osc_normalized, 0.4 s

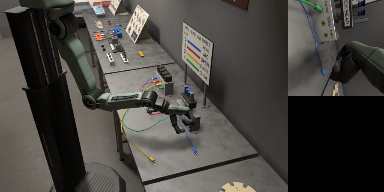R 718 20 972, 59 -33 -74, 56 82 8, 15, tips 22 32 128, 23 80 130, 8 52 89, -14 48 80. Base. Camera 956 -1050 1862, -34 77 -53, 92 38 -4

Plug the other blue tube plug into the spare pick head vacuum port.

[0.197, -0.140, -0.114, -0.083, 0.011, -0.451, 0.74, 0.000, 0.000, 0.000, 0.000, 0.000, 0.000, 0.000, 0.000, 0.000, 0.000, 0.000, 0.000, 0.000, 0.000, 0.000]
